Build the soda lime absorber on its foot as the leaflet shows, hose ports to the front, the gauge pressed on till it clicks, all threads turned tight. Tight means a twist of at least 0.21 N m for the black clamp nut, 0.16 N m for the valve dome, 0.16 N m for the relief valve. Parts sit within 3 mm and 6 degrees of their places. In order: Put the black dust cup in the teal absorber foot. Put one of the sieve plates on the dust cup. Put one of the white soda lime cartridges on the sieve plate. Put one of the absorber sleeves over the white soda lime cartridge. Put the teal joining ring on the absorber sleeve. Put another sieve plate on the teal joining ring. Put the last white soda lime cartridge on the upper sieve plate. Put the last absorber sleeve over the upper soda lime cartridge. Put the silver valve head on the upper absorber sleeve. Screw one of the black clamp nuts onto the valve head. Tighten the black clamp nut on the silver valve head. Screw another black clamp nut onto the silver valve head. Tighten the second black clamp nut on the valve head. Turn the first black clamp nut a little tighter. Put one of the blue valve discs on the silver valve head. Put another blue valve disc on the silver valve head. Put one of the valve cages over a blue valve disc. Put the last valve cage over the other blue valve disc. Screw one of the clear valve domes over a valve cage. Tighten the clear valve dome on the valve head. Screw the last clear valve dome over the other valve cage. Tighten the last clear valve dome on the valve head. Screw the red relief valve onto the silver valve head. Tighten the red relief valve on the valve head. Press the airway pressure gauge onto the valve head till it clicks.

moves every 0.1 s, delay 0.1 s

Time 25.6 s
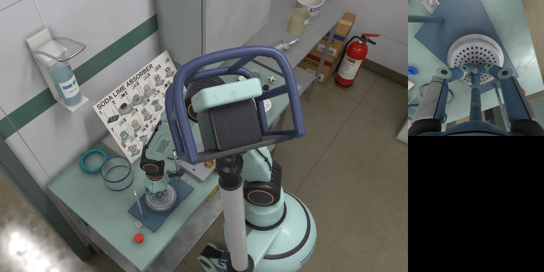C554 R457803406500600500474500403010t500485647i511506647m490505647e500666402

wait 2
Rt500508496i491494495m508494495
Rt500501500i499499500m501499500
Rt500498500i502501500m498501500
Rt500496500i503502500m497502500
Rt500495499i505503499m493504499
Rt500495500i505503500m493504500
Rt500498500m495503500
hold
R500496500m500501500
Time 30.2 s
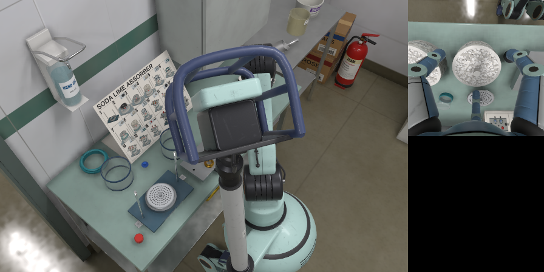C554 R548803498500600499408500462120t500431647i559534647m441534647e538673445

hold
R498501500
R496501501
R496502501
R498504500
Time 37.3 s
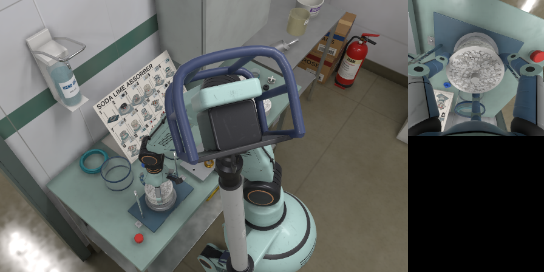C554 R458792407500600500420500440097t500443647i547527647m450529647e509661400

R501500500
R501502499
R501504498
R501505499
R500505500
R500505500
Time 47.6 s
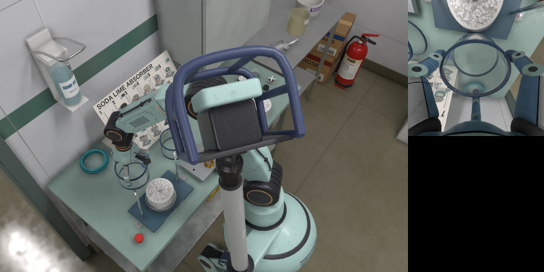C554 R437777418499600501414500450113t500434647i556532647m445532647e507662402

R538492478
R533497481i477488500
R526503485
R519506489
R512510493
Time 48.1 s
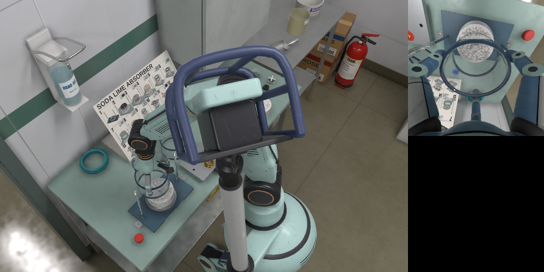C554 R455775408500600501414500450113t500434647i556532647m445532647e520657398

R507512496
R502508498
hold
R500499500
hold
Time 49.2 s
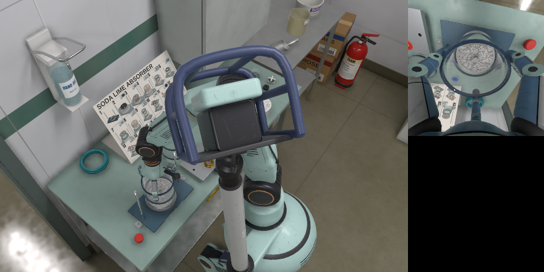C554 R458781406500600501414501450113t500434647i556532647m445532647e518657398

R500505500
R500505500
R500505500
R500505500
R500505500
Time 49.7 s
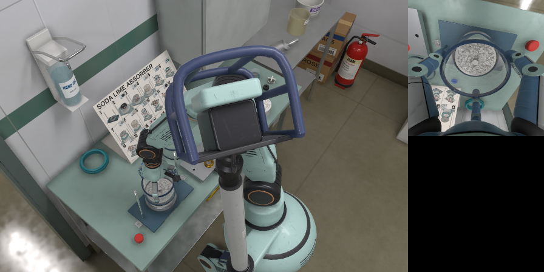C554 R458784406500600501414501450113t500434647i556532647m445532647e516658399

R500506500
R501506500
R501505500
R500504500
R500505500
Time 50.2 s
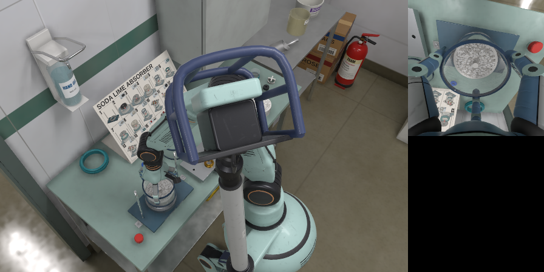C554 R458787406500600501414501450113t500434647i556532647m445532647e513659399

R500505500
R500505500
R500505500i477489500
R500505500
R500505500
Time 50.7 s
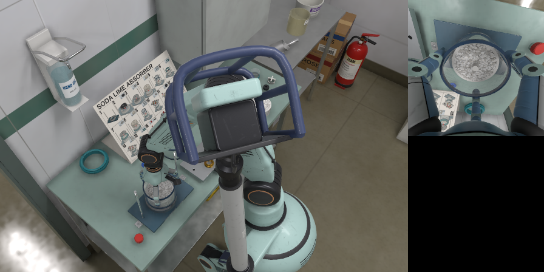C554 R458790406500600501414501450113t500434647i556532647m445532647e511660400

R500505500
R500505500
R500505500
R500505500
R500504500
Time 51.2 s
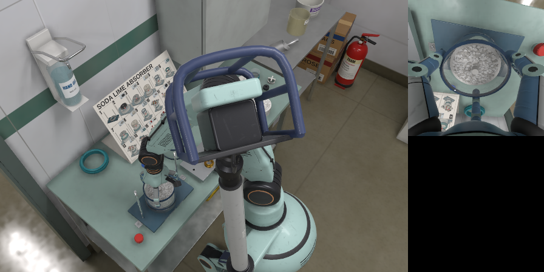C554 R458793406500600501414501450113t500434647i556533647m445532647e508661400

R500503500
R500502500
R500503499
R500499500
R500499500
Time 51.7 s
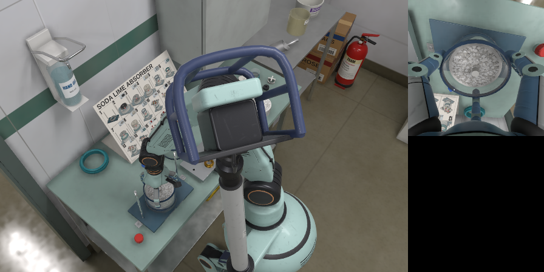C554 R458794406500600500414500450113t500434647i556533647m445532647e508661400

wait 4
Rt500510501i487493501m514493501
Rt500501500i499499500m501499500
Rt500498500i502501500m498501500
Rt500496500i503502500m497502500
Rt500492500i508504500m492505500
Rm492504500
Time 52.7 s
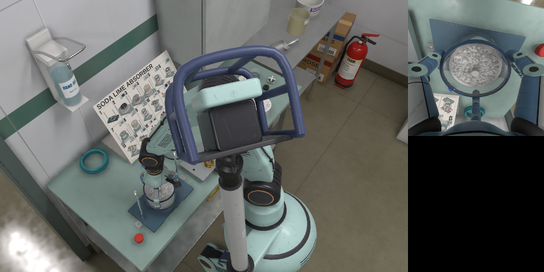C554 R458794407500600501414501450124t500428647i560535647m440535647e508661400

Rt500497500i504502500m495503500
hold
hold
hold
R500496500
R500487500
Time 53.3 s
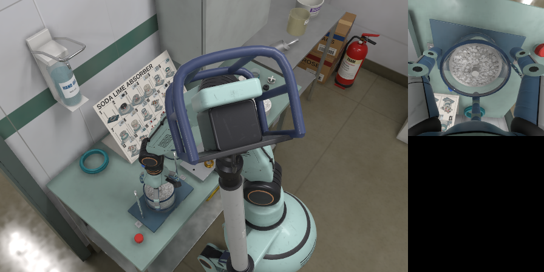C554 R458793407500600501414501450133t500425647i564537647m435538647e508661400

R500479500t500511500i491495500m509494500
R499476500t500512500i490494500m510494500
R496478501t500510500i491495500m510494500
R492483504500498499500t500505500i491495500m510494500
R486490506500496499500t500503500i490494500m510494500
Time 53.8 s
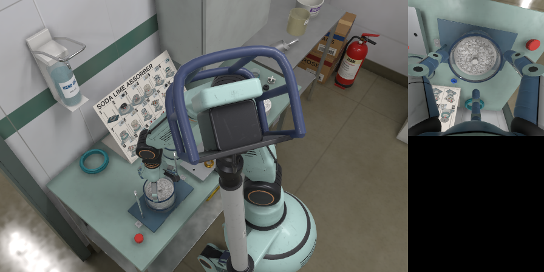C554 R456782407500600501414501449106t500438647i553531647m447530647e516658399

R479498509501494500500t500504500i490494500m510494500
R471504512501491500500t500507500i490494500m510494500
R463508515502488500500t500508500i490494500m510494500
R458511517502485499500t500509500i490494500m510494500
R456512517503483499500t500508500i490494500m511494500
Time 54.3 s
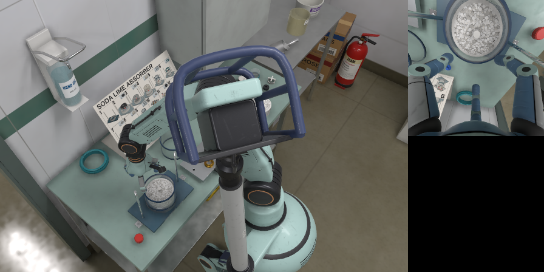C554 R439784414502600503426503433076t500448647i537521647m463521647e502665402

R455512516503482500500t500509500i489494500m511494500
R455512516503482500500t500512500i489494500m511494500
R457513516503482499500t500512500i495497500m505497500
R456514516503482499500t500513500i496497500m504498500
R455515516503481499500t500503499i497498499m503498499
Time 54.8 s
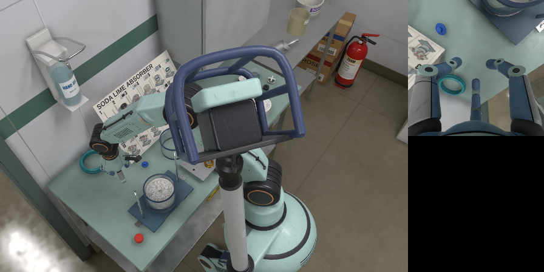C554 R415791424503600508452509412046t500466647i526515647m475514647e483679405

R454516516503481499500t500506498i490494497m510494497
R453517516502483499500t500504499i497499499m502499499
R454516517502486499500t500510498i492496497m508496497
R459515516502489499500t500501501i504502502m496503502
R466515512502492500500t500500501i505503502
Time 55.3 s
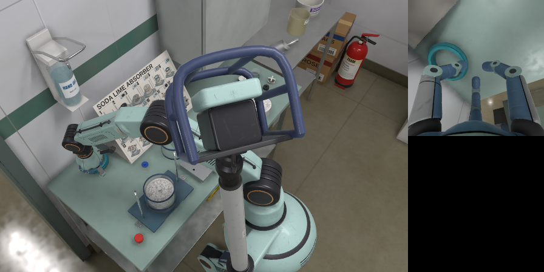C554 R391799433504599512480513403029t500474645i518510645m482511645e466702408

R474515509501495501500
R484515506
R492513503m499500500
R497507501
hold
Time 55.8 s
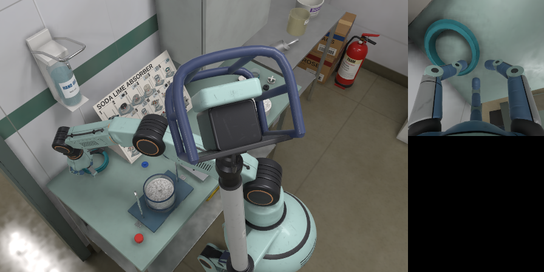C554 R383806436503599513485514402038t500473647i524514647m477513647e461715409

hold
hold
R499501500
R498502501
R498503501501500501500
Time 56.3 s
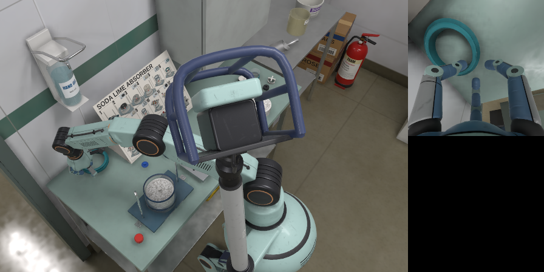C554 R382806436502599513485514402038t500473647i524514647m477513647e460715409

R499505501
R500505501500500500500
R500506501
R500506501
R500505501
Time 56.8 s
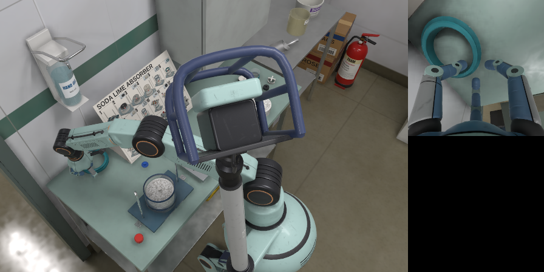C554 R382809436502599514485514402038t500473647i524514647m477513647e460717410

R500505501
R500506501
R500506501
R501505501
hold
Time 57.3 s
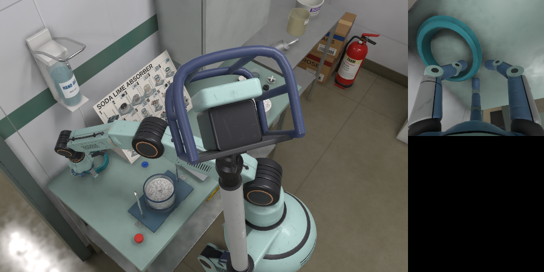C554 R382812437502599514485514402038t500473647i524514647m477513647e459718410

hold
hold
Rt500503500i496498500m504498500
Rt500505500i495497500m505497500
Rt500505500i495497500m505497500
Rt500505500i495497500m505497500
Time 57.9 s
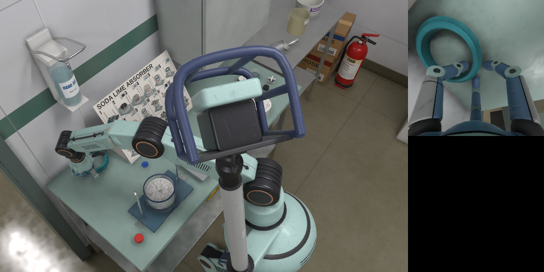C554 R382812437502599514485514402029t500477647i519511647m481511647e459718410

Rt500505500i495497500m505497500
Rt500505500i495497500m505497500
Rt500505500i495497499m505497499
Rt500500499i495497499m501499499
Rt500499499i497498499
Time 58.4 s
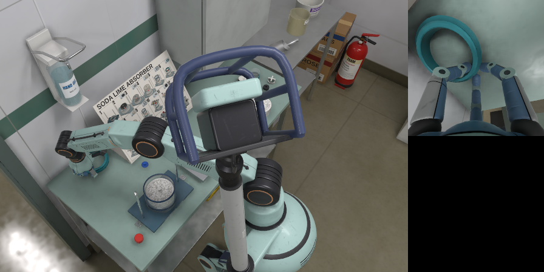C554 R382812437502599514485514402018t500481647i513508647m486509647e459718410

Rt500507497i494496496m507495496
Rt500514495i489493493m514491493
Rt500516493i486491491m516490491
Ri488491493m512490493
Ri491490493m507490494
Ri492490494m506490495
Rt500515493i492489494m506489495
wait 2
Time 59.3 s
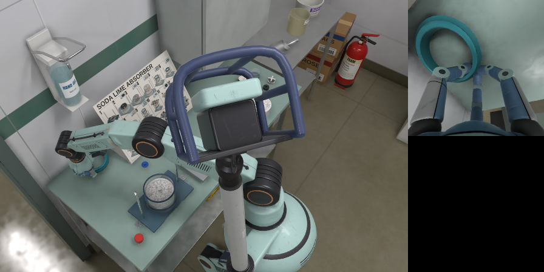C554 R382812437502599514485514402009t500483647i508507645m493507645e459718410

R500493499503500503500i493489494m505488495
R500485499505500506500
R501477497504500506500
R502474494502499502500i495489494m504489495
R504474489i494488494m505489495
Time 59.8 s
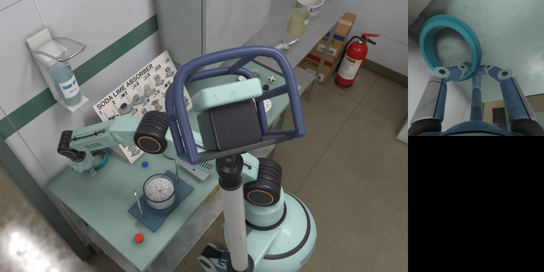C554 R383804436495598519484518403009t500482647i507506644m493506645e463708408

R506476484500498499500t500518491i493487493m506488494
R509475476499497498500
R512472469499496498500
R514472465499495497500i494487493m505488494
R515473462499495497500
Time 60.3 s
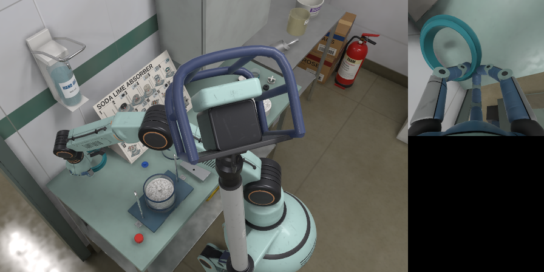C554 R388789422497598518491518402009t500482647i508506644m493506644e469694401

R514474461499495497500
R514476462499496497500t500519490i495487494m504487495
R513479465499497497500
R512482470500498498500
R509486477500498499500
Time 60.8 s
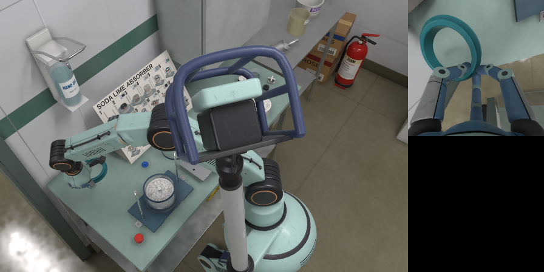C554 R395777402499599517498517401009t500482647i508505644m493506645e476684393

R506489483i496486494m503487495
R503493490
hold
hold
hold
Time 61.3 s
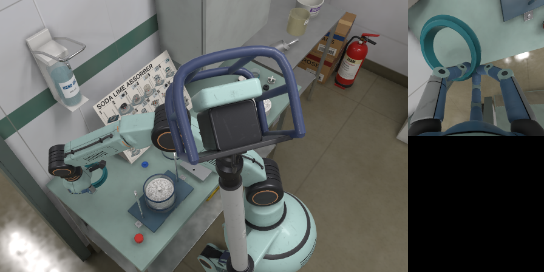C554 R397774397499599517499517401009t500481647i508505644m492505645e478682391

Rt500520489i496487495
B500499500
B499496500
B497491500
B496486500
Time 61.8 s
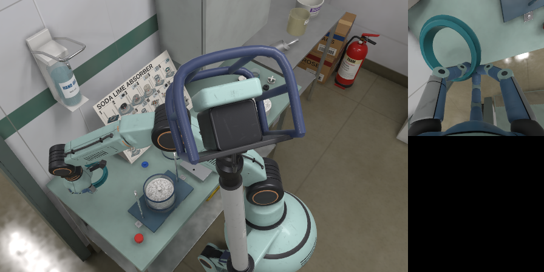C554 R398774398500599517499517401009t500481647i508505644m492505645e479682392

R502499501 B495481500
B493476499
B492473499
B491470499
B490467500
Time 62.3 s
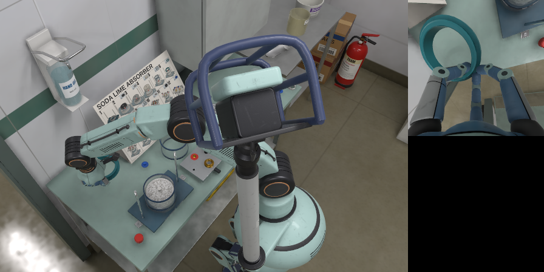C554 R410774407500599517499517401009t500481647i508505644m492505645e491682401

B490465500
B490464499
B490464499
B490464499
B490466500
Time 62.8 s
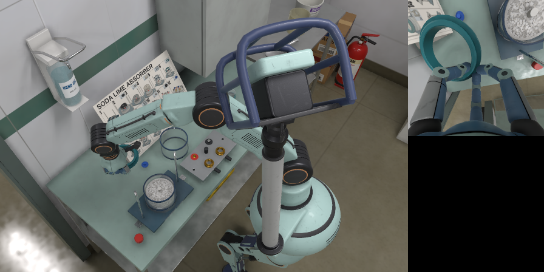C554 R427774419500599517499517401009t500481647i508505644m492505645e508682413

B490468500
B491471500
B493474499
B494478499
B495482500
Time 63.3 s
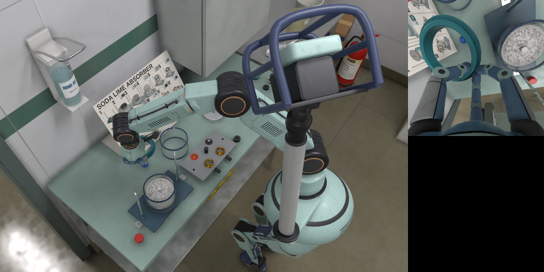C554 R440774429500599516499516401009t500481647i508505644m492505645e521682422

B496487500
B498492500
hold
hold
hold
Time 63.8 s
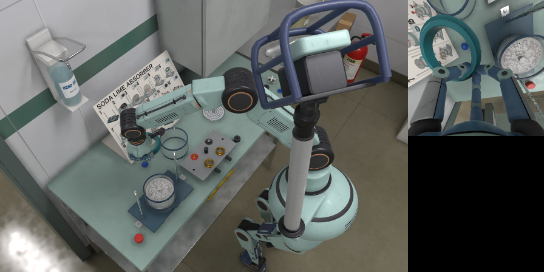C554 R443774431500599516499516401009t500481647i508505644m492505645e524682424

hold
hold
hold
hold
R503499491
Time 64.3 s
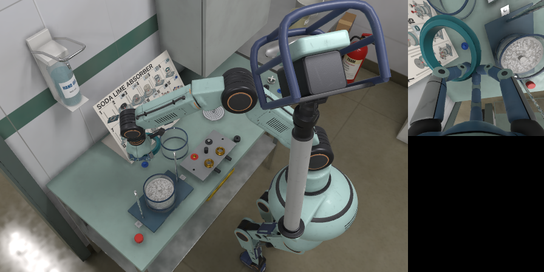C554 R443774431500599517499517401009t500481647i508505644m492505645e524682424

R507498482
R512498473501498500500
R514498466501497500500
R517498461500496500500
R519498458500495500500
